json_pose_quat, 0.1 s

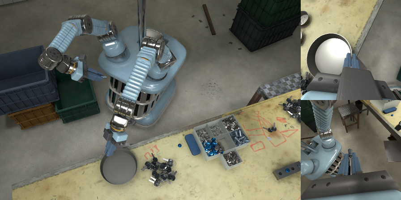R 471 85 127, -47 57 -67, 76 65 1, 11. L 710 299 28, 60 -2 -80, -36 -90 -24, 5. Camera 942 622 1028, -46 -26 -85, -51 86 1
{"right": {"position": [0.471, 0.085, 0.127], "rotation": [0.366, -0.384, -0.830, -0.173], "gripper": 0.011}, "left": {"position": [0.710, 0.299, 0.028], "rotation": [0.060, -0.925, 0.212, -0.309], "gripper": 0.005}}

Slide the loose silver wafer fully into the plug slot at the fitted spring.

{"right": {"gripper": 0.008}, "left": {"position": [0.730, 0.301, 0.028], "rotation": [0.092, -0.939, 0.132, -0.302], "gripper": 0.004}}
